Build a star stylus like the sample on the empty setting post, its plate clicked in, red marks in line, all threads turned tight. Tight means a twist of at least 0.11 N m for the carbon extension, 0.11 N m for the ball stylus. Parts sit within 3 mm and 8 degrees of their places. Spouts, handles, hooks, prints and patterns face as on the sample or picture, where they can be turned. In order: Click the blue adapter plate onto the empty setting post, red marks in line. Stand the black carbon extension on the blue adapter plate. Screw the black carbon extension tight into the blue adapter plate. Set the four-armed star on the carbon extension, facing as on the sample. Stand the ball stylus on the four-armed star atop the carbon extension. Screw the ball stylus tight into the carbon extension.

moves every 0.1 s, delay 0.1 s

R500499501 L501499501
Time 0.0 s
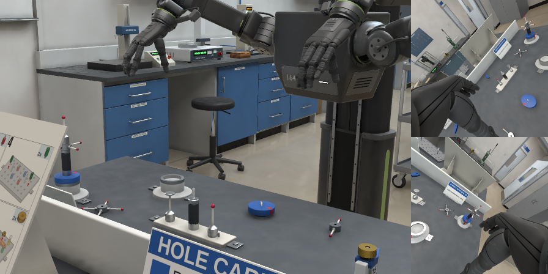C514 R465543569500600500422500438081t513490603i518589604m503590605r489590602l476588586e477495660 L552538498500600500578500562081t513510603i518411604m503410605r489410602l476412586e647498515

L501500500500499501500
L501502495501497504500
L503508486503492508500
L504515476505486514500
R501500501 L505525468507481519500
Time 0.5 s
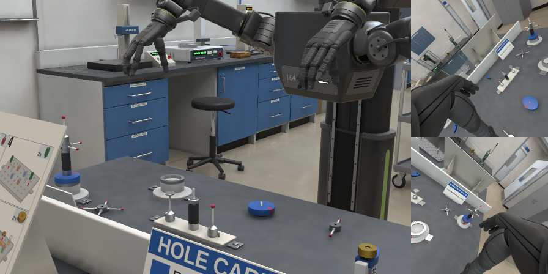C514 R465542569500600500421500438081t513490603i518589604m503590605r489590602l476588586e477495660 L552539496496600502576502565081t513510603i518411604m503410605r489410602l476412586e648501515

L503535466510478524500
L499544468512476527500
L492551475514476529500e505585503
L483554486516478530500e497590508
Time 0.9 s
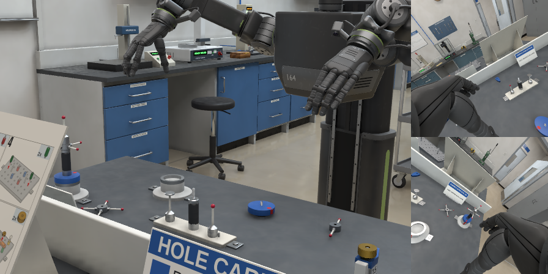C514 R465543569500600500422500438081t513490603i518589604m503590605r489590602l476588586e477495660 L552550485468594508556511582081t513510603i518411604m503410605r489410602l476412586e653522513

L472553499517481530500e488592513
L465549511517485529500e479584517
L461540519515488526500e474574519
L461530524513491522500e472562519
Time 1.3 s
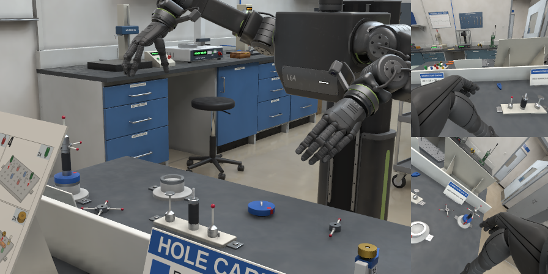C514 R465543569500600500421500438081t513490603i518589604m503590605r489590602l476588586e477495660 L543568481435575514530508595081t513510603i518411604m503410605r489410602l476412586e651553517

L466520524510494518500e474547517
L475511519507497512500e481531513
L487505512504499507500e489516507
hold
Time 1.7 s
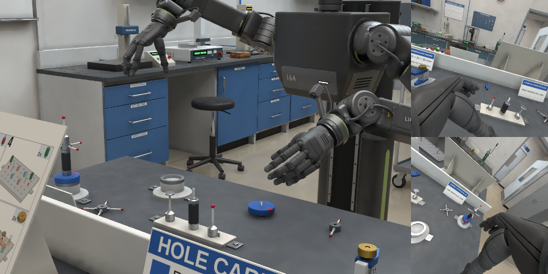C514 R465543569500600500421500438081t513490603i518589604m503590605r489590602l476588586e477495660 L530576489418555517521501598081t513510603i518411604m503410605r489410602l476412586e642571523

L500500502
hold
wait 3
L501499502
L501498502
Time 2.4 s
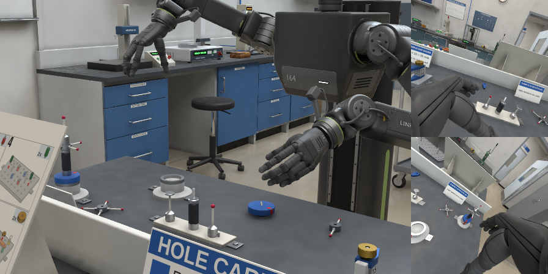C514 R465543569500600500421500438081t513490603i518589604m503590605r489590602l476588586e477495660 L529577490417553517520500598081t513510603i518411604m503410605r489410602l476412586e641573523

hold
hold
L501499501
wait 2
B503502506
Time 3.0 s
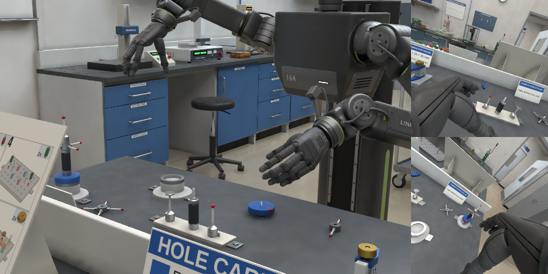C514 R465543569500600500421500438081t513490603i518589604m503590605r489590602l476588586e477495660 L529577490417553517520500598081t513510603i518411604m503410605r489410602l476412586e642573523

B511507520
B520514538
B527519553
B530522559
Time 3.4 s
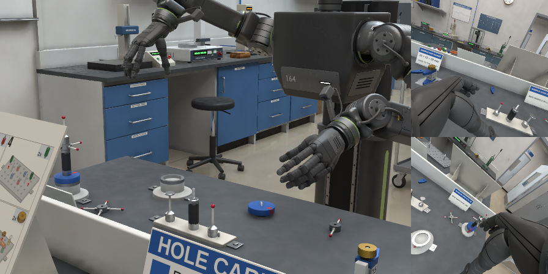C514 R467542554500600500426500432081t513490603i518589604m503590605r489590602l476588586e474495648 L538576480416553511513500599081t513510603i518411604m503410605r489410602l476412586e646573521

B530521557
B525517547
B515510531
hold
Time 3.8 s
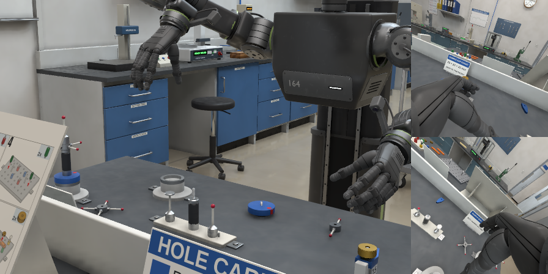C514 R478543519500600501438501422081t513490603i518589604m503590605r489590602l476588586e468495614 L558577458415553498497499600081t513510603i518411604m503410605r489410602l476412586e659573517

hold
hold
hold
hold
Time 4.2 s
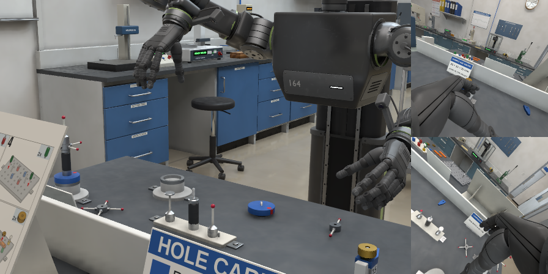C514 R478542520500600500438500421081t513490603i518589604m503590605r489590602l476588586e468495611 L559576459415553497497500600081t513510603i518411604m503410605r489410602l476412586e661573517

hold
hold
hold
hold
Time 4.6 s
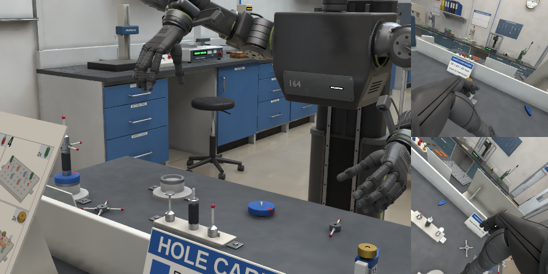C514 R478543519500600500439500421081t513490603i518589604m503590605r489590602l476588586e468495610 L560577458415553497497500600081t513510603i518411604m503410605r489410602l476412586e661573517

hold
hold
R501501500
R508509498501498501500
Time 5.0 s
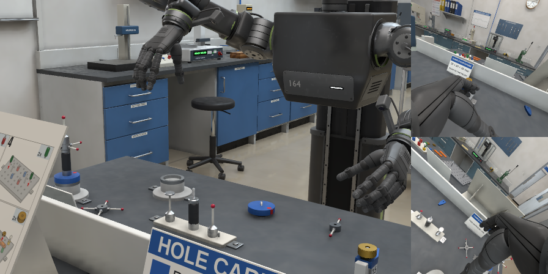C514 R478543519500600500438500421081t513490603i518589604m503590605r489590602l476588586e468495610 L559577458415553497497500600081t513510603i518411604m503410605r489410602l476412586e661573517

R522527491502495502500e499515480
R542548484503490503500e499531464
R562564480502486502500e501545453
R575567481500484500500e505552451
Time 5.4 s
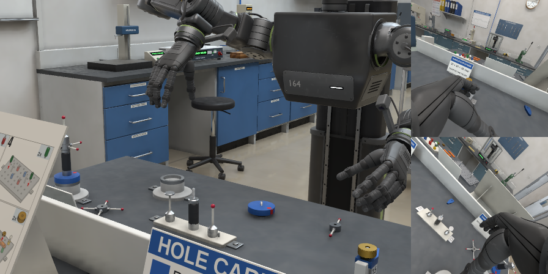C514 R487554515497600503445501417081t513490603i518589604m503590605r489590602l476588586e468499604 L559576458415553497496500600081t513510603i518411604m503410605r489410602l476412586e661573517

R577558487497484497500e508553457
R562541494497488496500e508544469
R538522499497493497500
hold
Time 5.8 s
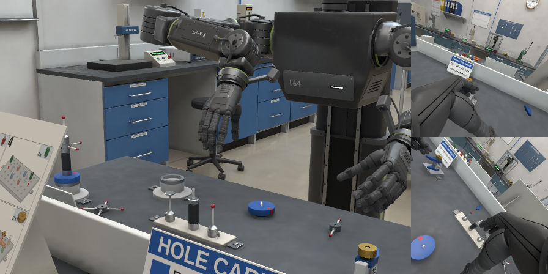C514 R512573511499600501460501409081t513490603i518589604m503590605r489590602l476588586e470516589 L560577458415553497497500600081t513510603i518411604m503410605r489410602l476412586e661572517

hold
hold
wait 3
R500499503
hold
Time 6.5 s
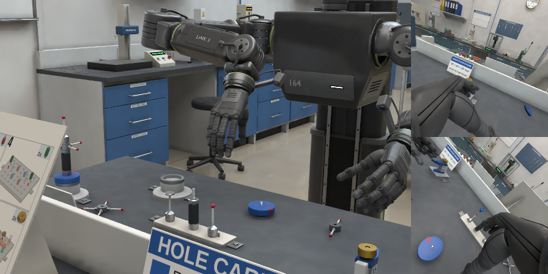C514 R514574510500600500461500408081t513490603i518589604m503590605r489590602l476588586e471519587 L560577458415553497497500600081t513510603i518411604m503410605r489410602l476412586e661572517

hold
hold
R507507499e504497494
R514516497e510495486
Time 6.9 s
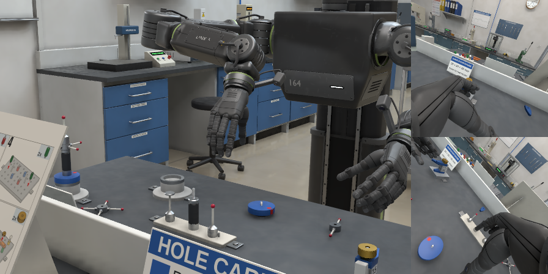C514 R514574511500600500461500408081t513490603i518589604m503590605r489590602l476588586e471519587 L560577458415553497497500600081t513510603i518411604m503410605r489410602l476412586e661572517

R524527495e517494476
R528533494e519502473
R528535494e520510473
R525534496
